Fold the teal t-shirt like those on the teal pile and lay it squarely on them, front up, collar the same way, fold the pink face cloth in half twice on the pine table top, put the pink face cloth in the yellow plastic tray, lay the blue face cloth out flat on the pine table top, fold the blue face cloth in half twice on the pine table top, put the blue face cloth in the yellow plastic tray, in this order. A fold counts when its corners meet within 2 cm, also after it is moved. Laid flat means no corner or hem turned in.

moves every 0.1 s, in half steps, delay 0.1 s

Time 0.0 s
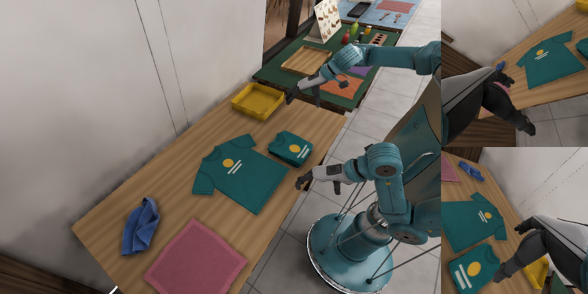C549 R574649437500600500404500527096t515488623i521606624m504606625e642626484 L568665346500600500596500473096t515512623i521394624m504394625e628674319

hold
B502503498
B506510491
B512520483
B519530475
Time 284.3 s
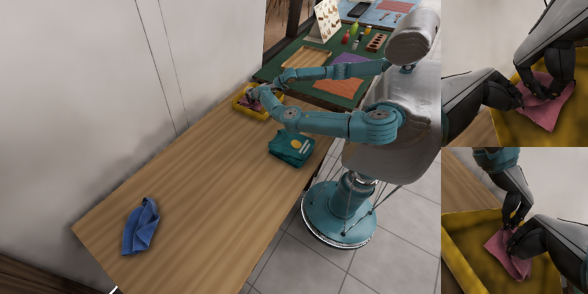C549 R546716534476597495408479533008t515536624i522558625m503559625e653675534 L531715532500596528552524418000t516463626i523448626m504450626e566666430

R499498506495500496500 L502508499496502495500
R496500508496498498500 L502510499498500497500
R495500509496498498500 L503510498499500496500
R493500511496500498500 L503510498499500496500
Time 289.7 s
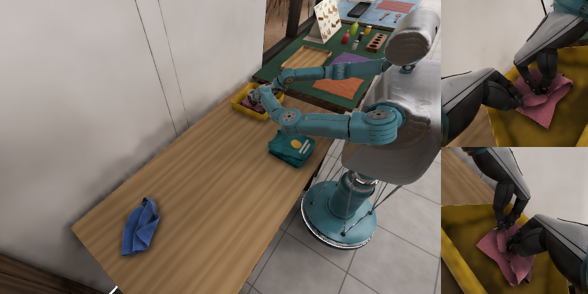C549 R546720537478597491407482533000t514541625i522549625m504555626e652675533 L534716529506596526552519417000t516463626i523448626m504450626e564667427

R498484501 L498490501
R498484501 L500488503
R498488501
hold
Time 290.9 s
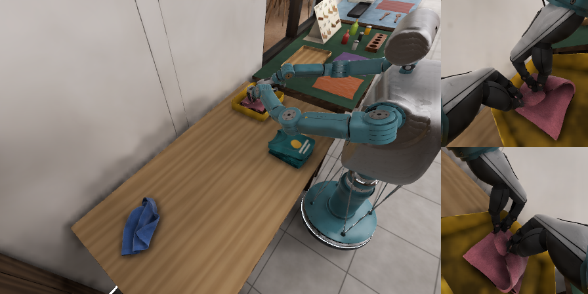C549 R543713539474596494408478533000t514542625i522548625m504555626e651672534 L532711530502596528552523418000t516463626i523448626m504450626e564665427

R490486510502500503500 L494490505502500503500
R489488509502500503500 L495490504504500505500
R491488507504502505500 L495490504
R492486509 L494490505502500503500
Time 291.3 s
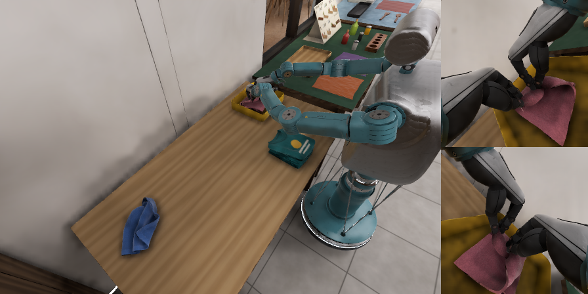C549 R541710541472596495409475533000t514542625i522548625m504555626e649670534 L531709531500595530551526418000t516462626i523448626m504450626e564665427

R492488509502500503500 L495490506502498503500
R494492505 L497494502502498503500
hold
hold
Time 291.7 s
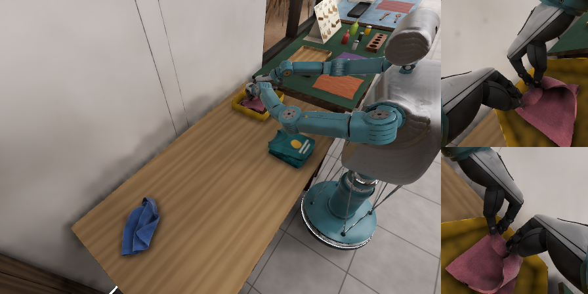C549 R540708543470595497410473533000t514542625i522548625m504555626e649669533 L530707532498595531551528419000t516462626i523448626m504450626e564664428

hold
R502502499t502513495
R502506499t502506497i499498499m501499498
R502506499t501493499i500510501m501508499
R502504499t501487500i500516501m500514499
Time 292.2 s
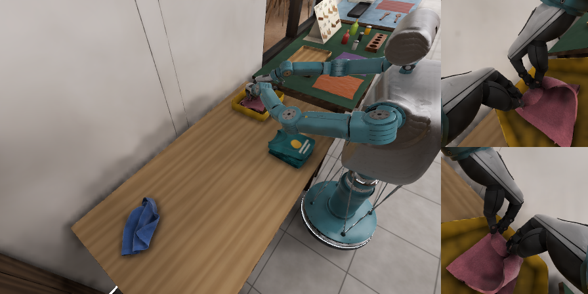C549 R540708542470595497410473533000t514541624i522549625m504555626e649669533 L530707532498595531551528419000t516462626i523448626m504450626e563664428

R503502498t501483500i501518500m500514500
R504500499t500488500i499513499m500508500
R505494496t500494500i499507500
R506488495
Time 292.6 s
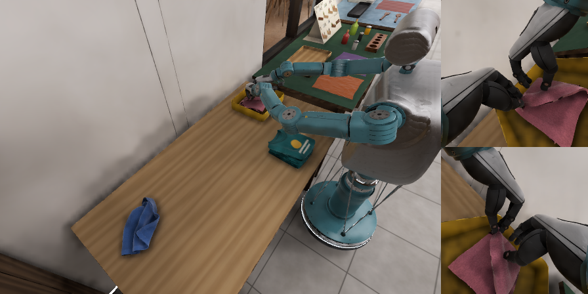C549 R540708542470595497410473533028t515526624i522567625m504569625e649670534 L530707532498595531551528419000t516462626i523448626m504450626e563664428

R508486494
R508488494
R509494493 L498500501
R510498490498502497500 L497498502501500502500
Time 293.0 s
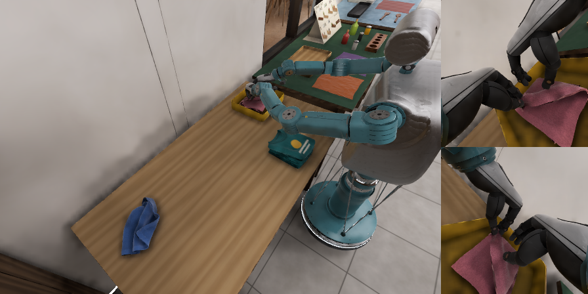C549 R542706541470595497410473533030t515525624i521569626m504569625e651670535 L530707532498595531551528419000t516462626i523448626m504450626e563664428

R510502487495502494500 L496496505504500505500
R511502484495502491500 L494496505505500506500
R513504480496504488500 L491498507506500508500
R513508477495504486500 L489496509507498509500
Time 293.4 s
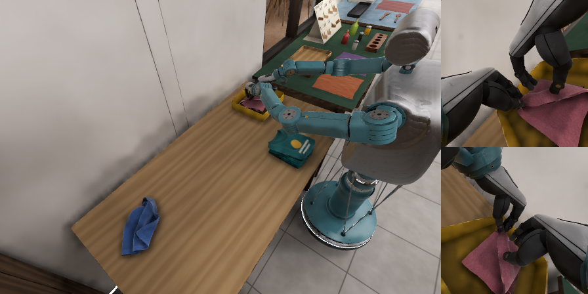C549 R545706538475597495409478535030t515525624i521569626m504569625e652670536 L529706533494594534550532420000t516462626i523448626m504450626e564664428

R513512477492506483500 L487494510509498508500
R513514477492506483500e488488494 L487494510509498508500
R508510484496502488500e492490496 L491496505505498506500
R502502496499500496500 L497498502502500503500
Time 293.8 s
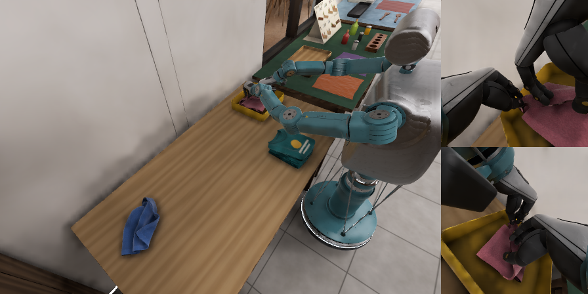C549 R548709533486599491409490540030t515525624i521569626m504569625e650669534 L526705535488591539549540422000t516462626i523448626m504450626e565665428

R500500500
hold
R500502500
R496516501499502498500
R491530502498502494500
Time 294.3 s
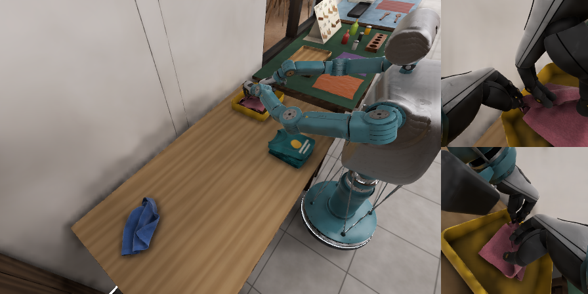C549 R548709532487599491409491540030t515525624i521569626m504569625e649669534 L526705535487591540549540423000t516462626i523448626m504450626e565665429

R488534501497502492500
R488530501498504494500
R491526502
R493524501499502498500
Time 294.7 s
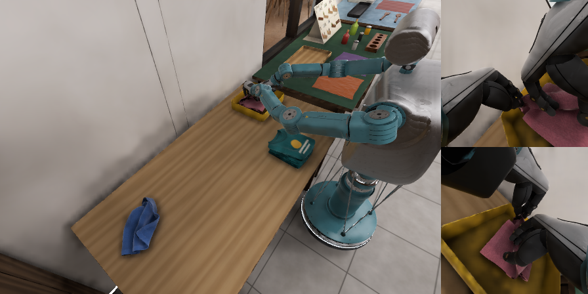C549 R546715533491599489409496542030t515525624i521569626m504569625e646669530 L526705535487591540549540423000t516462626i523448626m504450626e565665429

R493522501499502498500
R493520501
R494516502500502500500
R496516501
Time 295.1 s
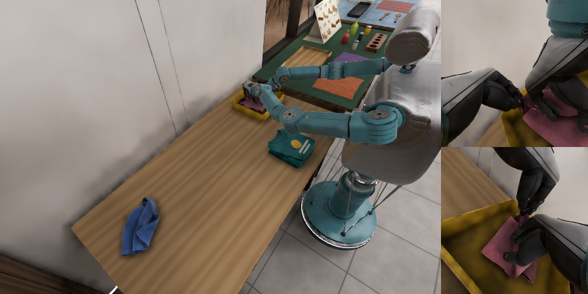C549 R544720533492599489410497543030t515525624i521569626m504569625e643670527 L526705535487591540549540423000t516462626i523448626m504450626e565665429

R496514501
R496514501
R497512502500502500500 L500500500
R498510501
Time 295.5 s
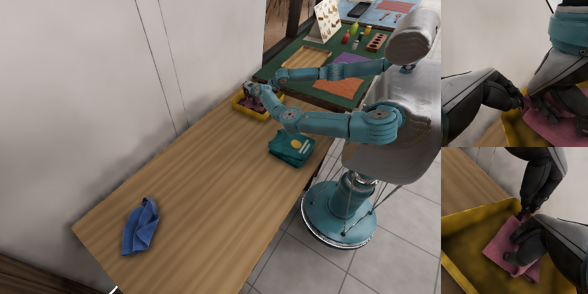C549 R543723533492599489410497543029t515525624i521569626m504569625e642670525 L526705535487591540549540423000t516462626i523448626m504450626e565665429

hold
hold
R503496500m499501501
R504488499m499501502
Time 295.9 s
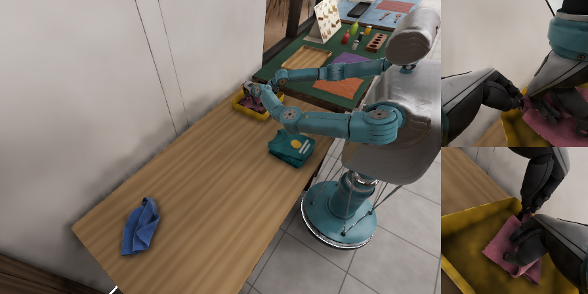C549 R543723533491599489410497544029t515525624i521569626m504568624e642670525 L526705535487591540549540423000t516462626i523448626m504450626e565665429

R504484499
R505486496m500501501
R507488492
R510492490m500500499
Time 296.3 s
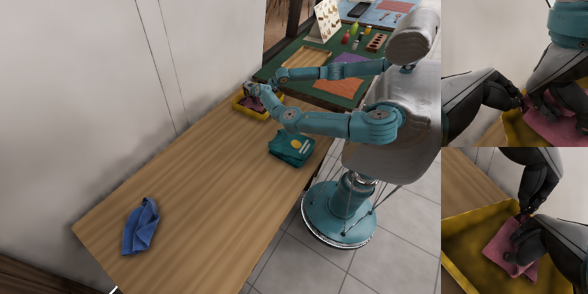C549 R544721533491599489410497544030t515525624i521569626m504569626e643670526 L526705535488591540549540423000t516462626i523448626m504450626e565665429

R513496487497500500500
R512498486
R508500491
hold
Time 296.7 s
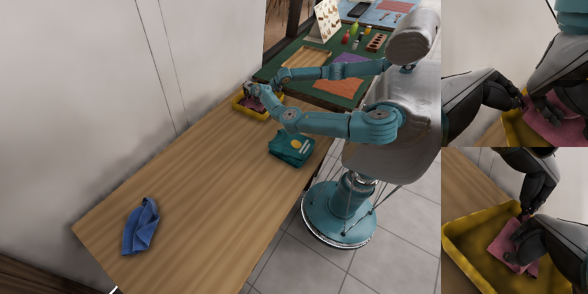C549 R546720530491599488410497544029t515525624i521569626m504569625e645672528 L526705535488591540549540423000t516462626i523448626m504450626e565665429

hold
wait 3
R499498498
hold
hold
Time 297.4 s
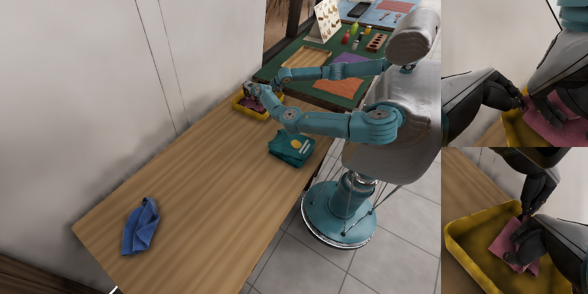C549 R546719530491599488410498544030t515525624i521569626m504569625e646672529 L526705535487591540549540423000t516462626i523448626m504450626e565665429

R498500501
hold
R500500500
R502496493500500503500 L500502500507502489500
R504494489496502505500 L498502501514506482500
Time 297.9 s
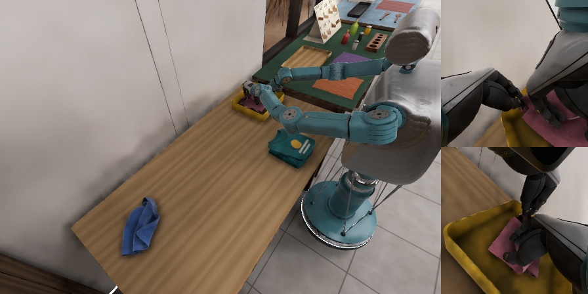C549 R546719530491599487410498544030t515525624i521569626m504569625e645672528 L526705535487591540549540423000t516462626i523448626m504450626e565665429

R503494488496502505500 L494502499517506479500
R501496489 L497500500517504482500
R499496493497500502500 L497502500513504485500
R499498493497502502500 L497502500510504487500e498500501
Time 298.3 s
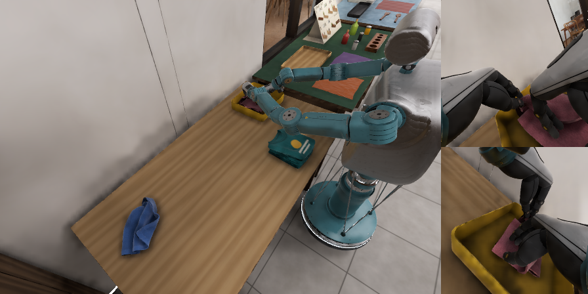C549 R547718527488598486411495545030t515525624i521569626m504569625e647673529 L526705536501587550552542425000t516462626i523448626m504450626e565666428

R499500496e501498504 L498500501508502491500
R498500497498502501500 L497500500505500494500
R496504501 L500500500
R494512502500502500500 L500500500502500499500
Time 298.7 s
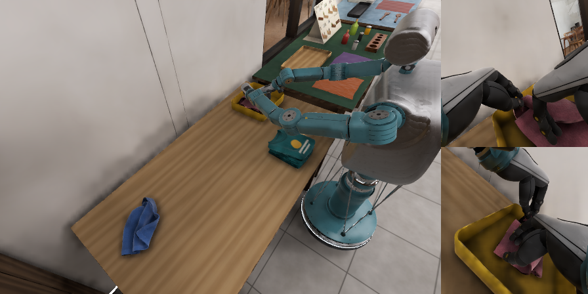C549 R546718526486598485411495546030t515525624i521569626m504569625e647673530 L525705536508583555553543427000t516462626i523448626m504450626e565666428

R491516505
R489516506500502500500 L500500500
R489510509
R490506510
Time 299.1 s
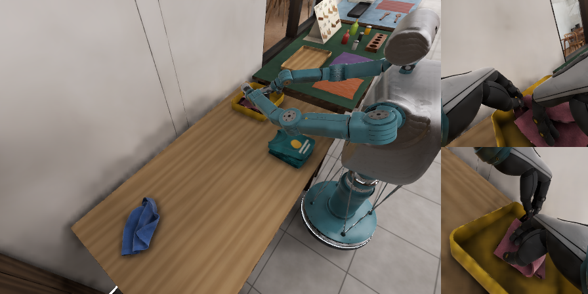C549 R544721527486598485412495547030t515525624i521569626m504569625e646673528 L525705536509583556554543427000t516462626i523448626m504450626e565667428

R489504511
R489502511
R493500508
hold
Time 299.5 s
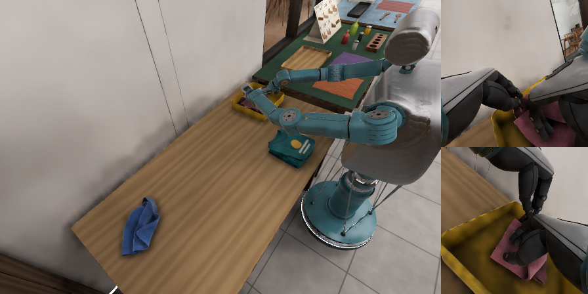C549 R542722529486598485412495547030t515525624i521569626m504569625e643672526 L526705536509583556554543427000t516462626i523448626m504450626e565667428

hold
R498504501
R497508502502500499500 L498500501
R494510502 L497500502
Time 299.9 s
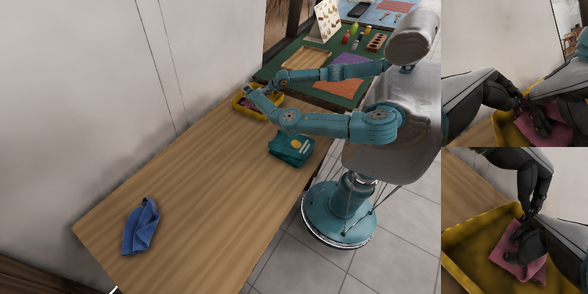C549 R542722530486598485412495547029t515525624i521569626m504569625e643672526 L525705536509583556554543427000t516462626i523448626m504450626e565667428

R494510502502500499500m501500500
hold
hold
L498502501
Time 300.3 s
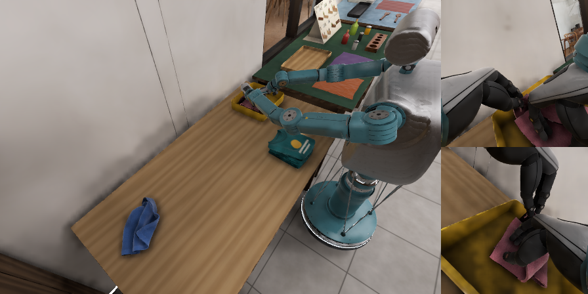C549 R541724530487598486412495547029t515525624i521569626m504568625e641672524 L525705537509583556554543427000t516462626i523448626m504450626e565666429

hold
Ri500500499
hold
Rt500503500i500496500m500498501
Rt500505500m500496500
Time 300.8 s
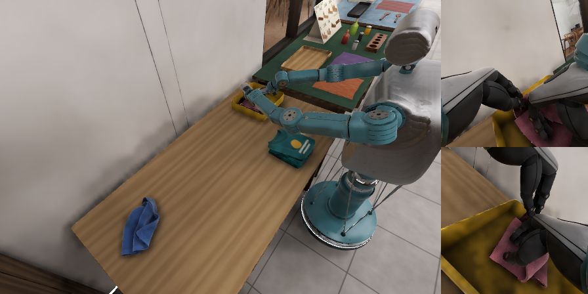C549 R541724530487598486412495547029t515525624i521569625m505568625e641672524 L525705537509583556554543427000t516462626i523448626m504450626e566667429

Rm500495500
Rt500504500i500495500m500495500
Rt500504500i500495500m500495500
Rt500504500i500494500m500495500
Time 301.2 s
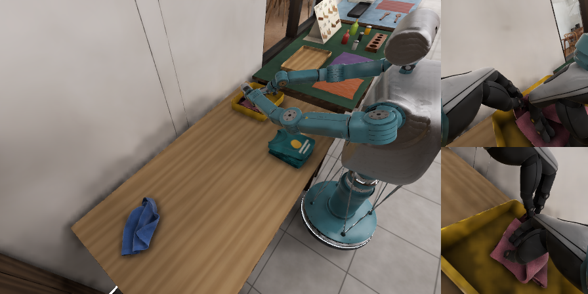C549 R541724530487598486412495547019t516529624i521564626m505564625e641672524 L525705537509583556554543427000t516462626i523448626m504450626e566667429

Rt499505500i500494500m500495500
Rt499505500i500494500m500495500
Rt500506500i500493500m500494500
Rt500507499i500493499m500494499
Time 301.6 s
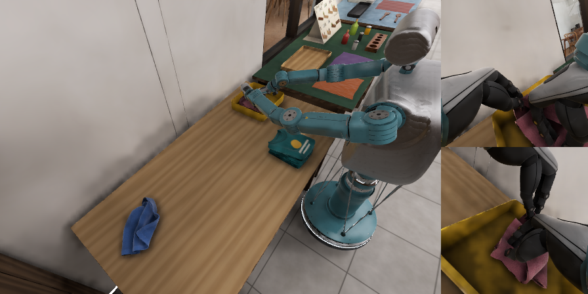C549 R541724530487598486412495547011t515533625i521558626m505559626e641672524 L525705537509583556554543427000t516462626i523448626m504450626e566667429

Rt500508499i500492499m500493499
Rt500508499i500492498m500493499
Rt500502499
Rt500506498i499495498m500497498
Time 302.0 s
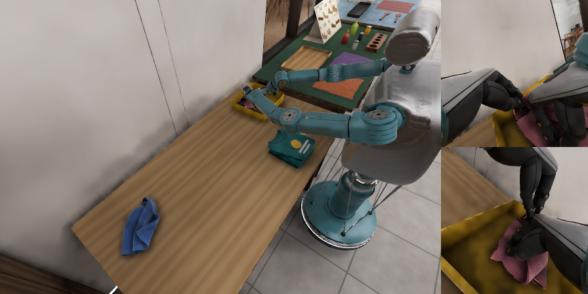C549 R541723530487598486412495547004t515534626i522552626m505554626e641672524 L525705537509583556554543427000t516462626i523448626m504450626e566667429

Rt500512497i499493498m500497498
Rt501517495i498491496m500496497
Rt501518495i499489496m500495498
hold
Ri499489496
hold
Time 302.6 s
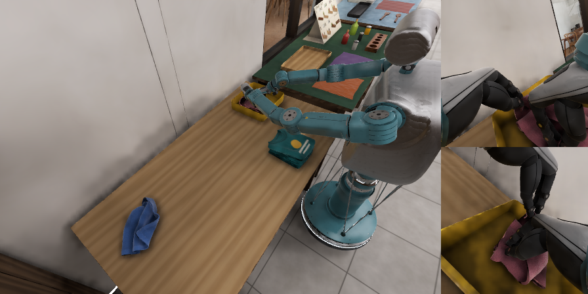C549 R541724530487598486412495547001t515535626i522551626m504552625e641672524 L525705537509583556554543427000t516462626i523448626m504450626e566667429

hold
R500496503501500502500 L498496501502500503500
R498490504504502505500 L494492502505498506500
R496486505505502506500 L492490503507496509500
R494484505503500508500 L494490502507496509500
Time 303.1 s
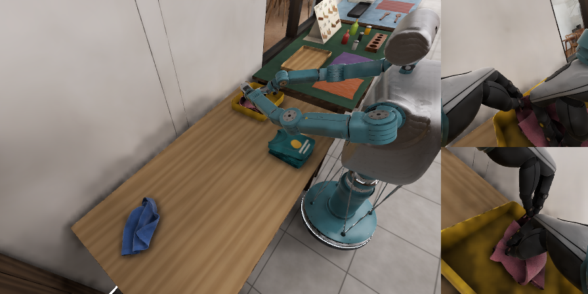C549 R541722531485598487412493548001t515535626i522552626m504552625e642672525 L524704537505582558553547429000t516462626i523448626m504450626e565667429

R494482505503500508500 L494490502507498509500
R495484504505500509500 L493490501506498508500
R495484504505500509500 L493490501508498507500
R495486504505502506500 L494492502509498508500
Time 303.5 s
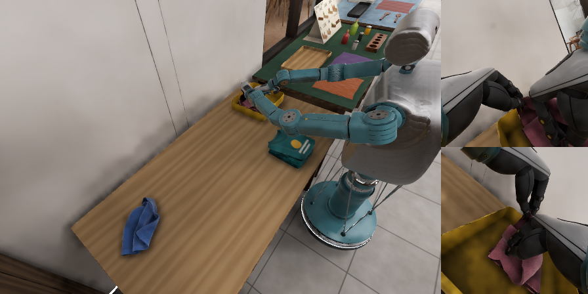C549 R539719532479597490413486547001t515536626i522552626m504551625e643672526 L522702538499579562551553433000t516462626i523448626m504450626e565667427

R497490502502502503500 L497494502
hold
hold
L500500500
hold
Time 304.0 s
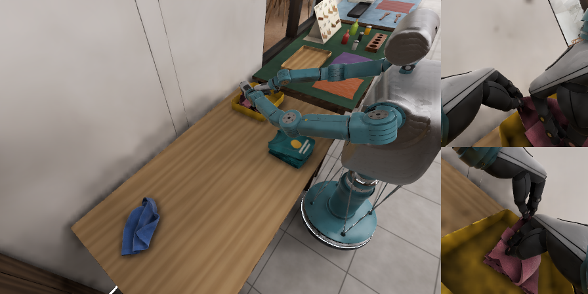C549 R539717532477597492414483548001t515536626i522552626m504552625e644672527 L522701538496577564550557435000t516462625i523448626m504450626e565668427

hold
hold
R501502502
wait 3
R495494504502500503500 L496500501502498506500
R491486507503500508500 L491498505506496511500
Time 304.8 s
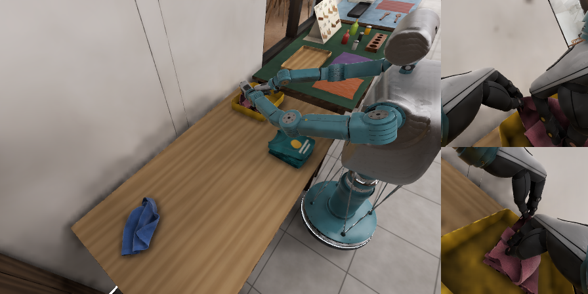C549 R539717533477597492414483548001t515536626i522552626m504552625e644672527 L522701538496577564550557435000t516462625i523448626m504450626e565668427

R487482510505500509500 L491498507507496512500
R489484511506500508500 L491498507506496511500
R487484510505502506500 L492498506506496511500
R487484510505502509500 L492496506509496511500
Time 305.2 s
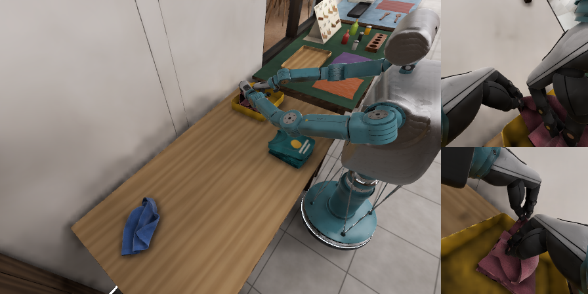C549 R536714535471596495415477547001t515536625i522552626m504552625e644672527 L519700539488573567547563438000t516462625i523448626m504450626e566669428

R489484511505500509500 L489498506509494511500
R490486513503500508500 L491498507507496512500
R493490508
R497496500501500502500 L496498501
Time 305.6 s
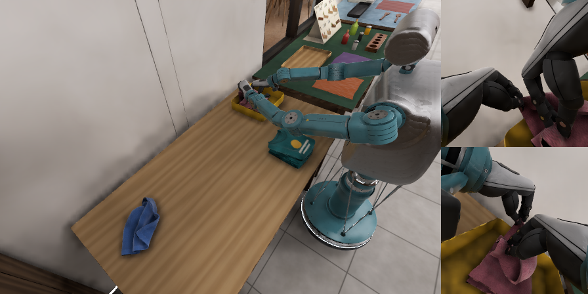C549 R534711537466594498417471547001t515536625i522552626m504552625e643671527 L517699541480568570543570443000t516462625i523448626m504450626e569670431

R499500498
hold
hold
hold
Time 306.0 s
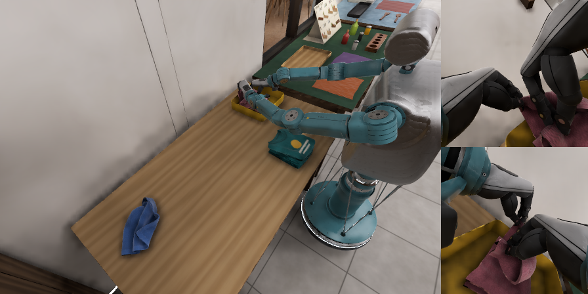C549 R533710537465594499417470547001t515536625i522552626m504552625e643671527 L517699541479568570542571444000t516462625i523448626m504450626e569669431

R502506499498500497500 L502502499500500497500
R500514497496500495500 L504504499498502494500
R498516497497500492500 L504506499498502494500
R499516496497500492500 L502506499498502494500
R499516496497500492500 L502506499498502494500
